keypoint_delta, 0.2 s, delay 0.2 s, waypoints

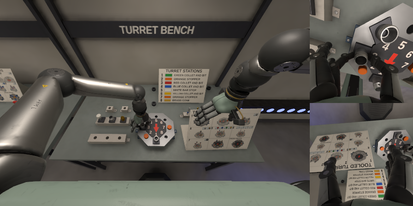R 263 396 240, 0 100 0, -100 0 0, 126, tips 0 -75 145, 23 74 147, 0 74 147, -23 74 147. L -85 656 342, -1 100 0, 97 1 24, 27, tips 0 22 144, 23 -77 145, 0 -22 146, -23 -78 145. Base. Head 0 50. Camera 750, 0 77 64, 100 0 0

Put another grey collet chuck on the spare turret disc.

R500500501i500500500m500500500r500500500 L498501499508500502499501500t500502500i500500500m500500500r500500500 B501501500 E500500
